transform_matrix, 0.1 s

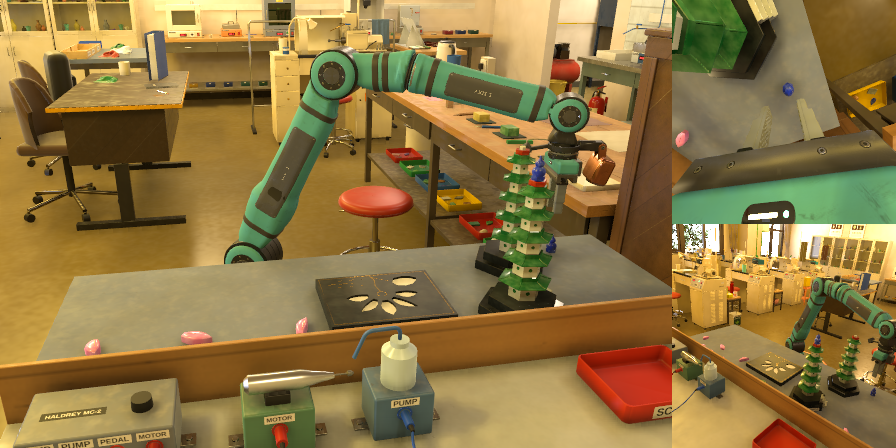R 318 759 125, 0 -1 -100, -100 7 0, 36. Camera 1660 184 619, -93 3 -37, 4 100 0
matrix: -0.067 -0.998 0.000 0.318 -0.998 0.067 -0.006 0.759 0.007 0.000 -1.000 0.125; gripper: 0.036

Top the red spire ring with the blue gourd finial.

matrix: -0.092 -0.996 -0.007 0.312 -0.996 0.092 0.001 0.768 0.000 0.007 -1.000 0.079
